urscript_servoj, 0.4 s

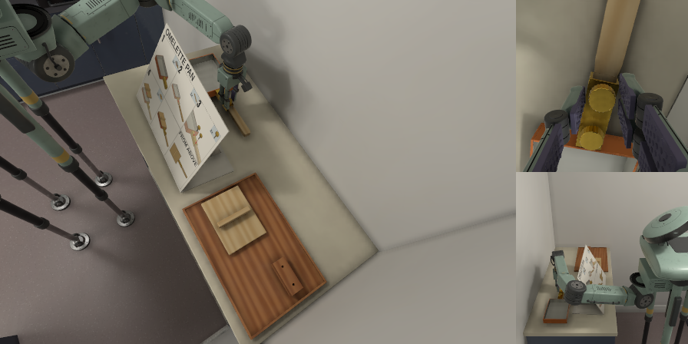R joints -16 104 88 94 76 91 4, 678 -280 56, -1 0 -100, -99 -13 1, 32. Torso joints 602. Base. Camera 262 -801 824, 38 26 -89, 79 -59 17
servoj([-0.2859, 1.8141, 1.5384, 1.6405, 1.3201, 1.5880, 0.0784])
rq_move(187)
set_torso([0.602])
set_base([0.000, 0.000, 0.0000])

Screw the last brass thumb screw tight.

servoj([-0.2910, 1.8846, 1.6018, 1.6446, 1.2548, 1.5160, -0.8314])
set_base([0.000, 0.000, 0.0002])
